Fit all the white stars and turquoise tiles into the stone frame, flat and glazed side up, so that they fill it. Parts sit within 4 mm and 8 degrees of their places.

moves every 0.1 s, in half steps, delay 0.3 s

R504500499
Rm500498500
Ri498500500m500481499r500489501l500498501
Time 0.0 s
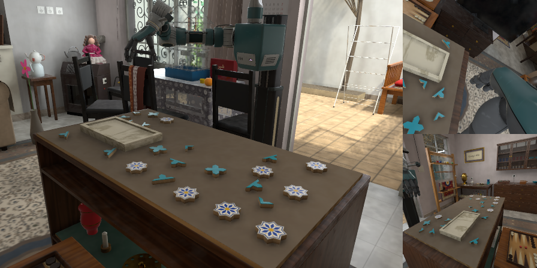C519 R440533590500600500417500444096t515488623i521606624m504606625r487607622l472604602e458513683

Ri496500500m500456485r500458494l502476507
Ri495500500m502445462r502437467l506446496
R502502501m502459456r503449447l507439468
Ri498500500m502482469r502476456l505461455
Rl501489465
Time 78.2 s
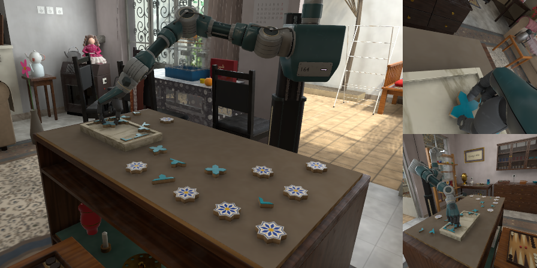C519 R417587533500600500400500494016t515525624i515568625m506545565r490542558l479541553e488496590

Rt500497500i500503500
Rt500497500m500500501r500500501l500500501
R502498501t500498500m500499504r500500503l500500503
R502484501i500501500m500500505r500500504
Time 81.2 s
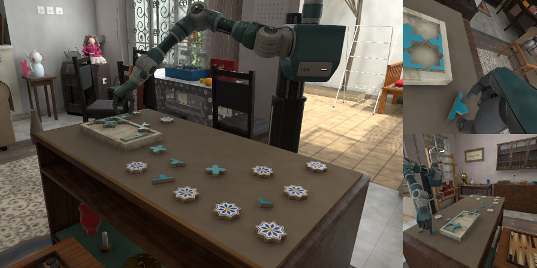C519 R420589573501600500403501476017t515525625i515569626m506544574r490540566l479539559e500490613

Rt500505500i500494500
R505502497t499504500i500494500
Rt499505500i500494500
Rt500502499i500497499
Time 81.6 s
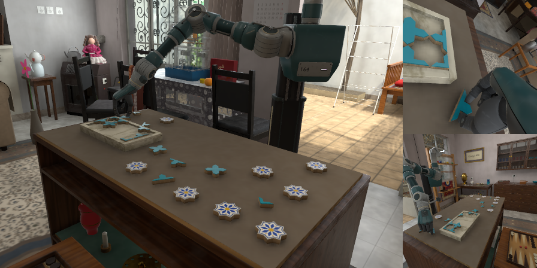C519 R419592573500600500403500475009t515530625i515564626m506544574r490540566l479539559e499492612

Rt501506498i501494498m500500499r500500499l500500499
Rt501509497i501491497m500500497r500500497l500500497
Rl501500497
Rt501510497i501491497m500500497r500500497
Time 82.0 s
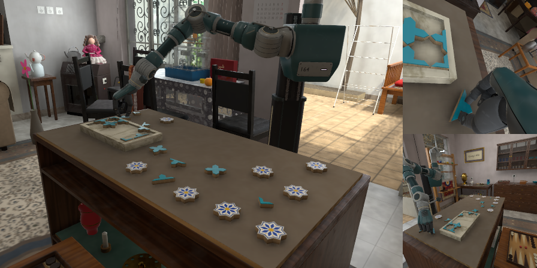C519 R419592573500600500403500475007t515531625i515561626m506544574r490540566l479539559e499492612

Rm500500497r500500497l501501497
R505498497m500500497
R505486497t501509498m500500497r500500497l500500498
R504468495500502500500m500500497r500500497l500500498
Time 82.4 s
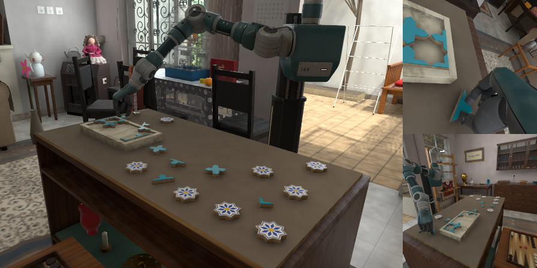C519 R419592573500600500403500475005t515532624i515561626m507544570r491540562l479539556e499492612

R501450482499510502500e506478500
R495442459500522500500m500500497r499501498l500501498
R490456428500540500500
R483478401500554500500m500500497r500501499
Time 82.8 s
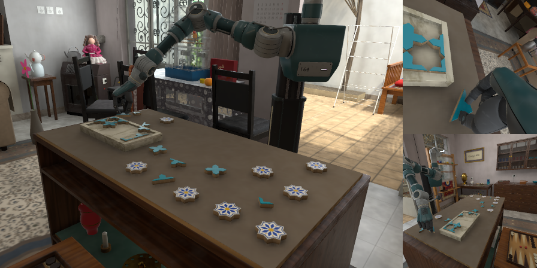C519 R419586572500600500403500478005t515532624i515561625m507544567r491540559l479540553e500488613

R477492387500562500500e447534411
R475498386500564500500m500501498r500501499l500501499e448548401
R478500389499564502500e451558390
R481504394502562501500e460570382
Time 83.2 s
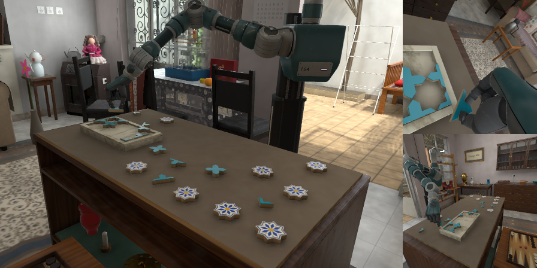C519 R415579554501600500401501513005t515532624i515561625m507544563r490541557l479541552e493489600

R484506406502554501500r499501499e471578387
R489512424500544500500
R494516450500530500500
R497518474500518500500
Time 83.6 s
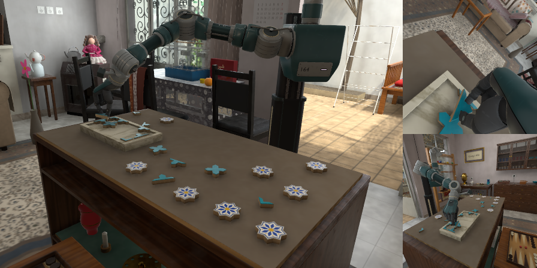C519 R410579531500600500416500555006t515532624i515561625m507545562r490542556l478542551e485502577

R501510490501508502500
hold
R501500502
hold
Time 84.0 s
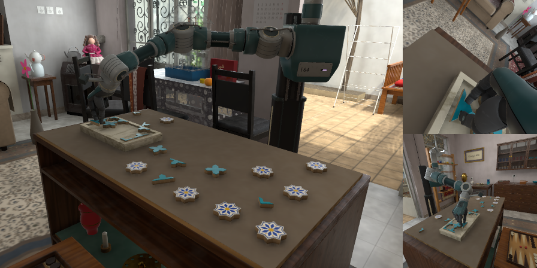C519 R409583524501600500426501567006t515532624i515561625m507545562r490542556l478542551e484510567

hold
hold
hold
hold
R501498504
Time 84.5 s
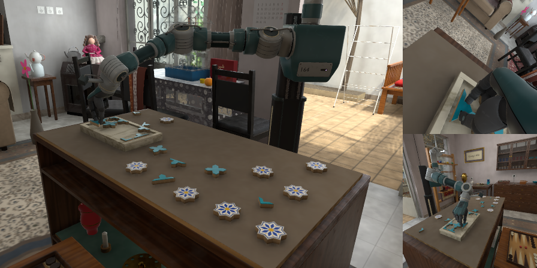C519 R409583524500600501426500567006t515532624i515561625m507545562r490542556l478542551e484511566

hold
R503500505
R503500503
hold
R504502501
R504508501
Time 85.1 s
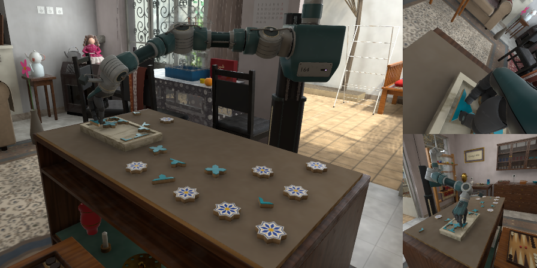C519 R409582524500600501426500567006t515532624i515561625m507545562r490542556l478542551e484510566

R504514501
R502518501
R502518501
R502514501
R504508501
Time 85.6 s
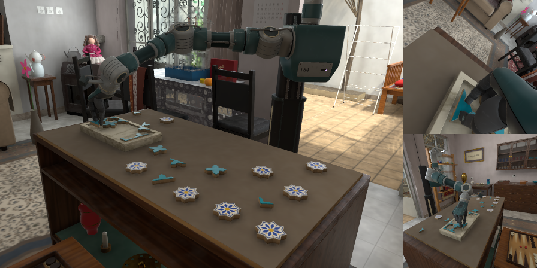C519 R409584524500600500426500567006t515532624i515561625m507545562r490542556l478542551e484511565

hold
hold
hold
R501502502498498499500t501506499i501495499
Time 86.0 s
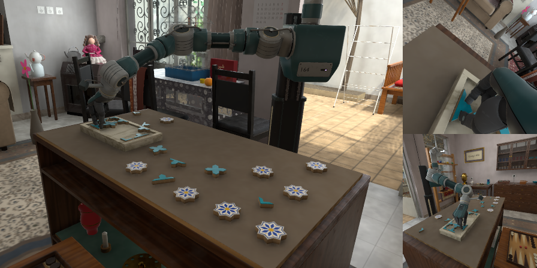C519 R409587524500600501426500567006t515532624i515561625m507545562r490542556l478542551e484512564

Rt500501500i500499500
Rt500499500i500501500
Rt500498500i500501500
R504502501t500498500i500502500
Rt500497500i500502500
